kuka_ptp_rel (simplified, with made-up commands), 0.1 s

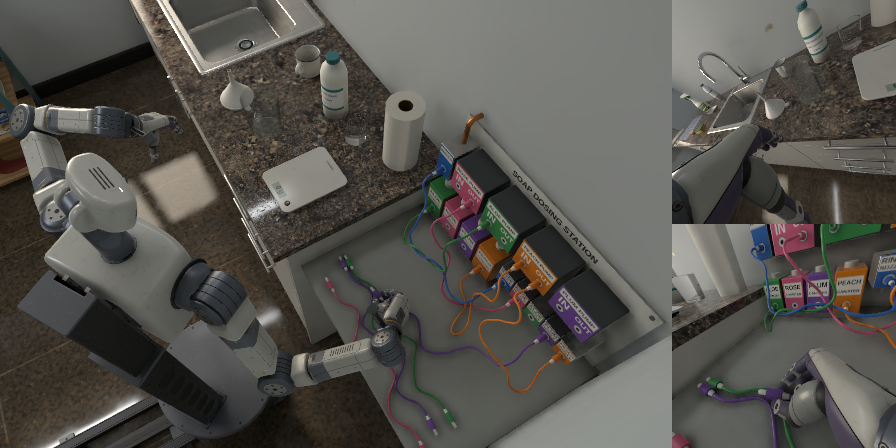R joints -9 18 63 105 71 -92 1, 355 -504 19, 31 65 -69, 90 -43 0, 4, tips 15 33 124, 16 59 126, 7 44 67, -9 41 59, -21 41 54. L joints 93 60 -60 140 80 -103 75, 402 199 272, 0 0 -100, -100 0 0, 96, tips 15 12 123, 21 -106 124, 4 -106 125, -13 -107 122, -28 -104 102. Torso joints 632. Base. Camera -152 -688 1375, 42 26 -87, 47 -88 -4

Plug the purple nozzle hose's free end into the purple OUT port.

R: PTP_REL {A1 -0.01, A2 -0.06, A3 -0.04, A4 -0.10, A5 -0.03, A6 0.08, A7 -0.14}
R: GRIP(0.0)
R: SET_ring({ring_x -1.0, ring_y -0.1, ring_z 1.1})
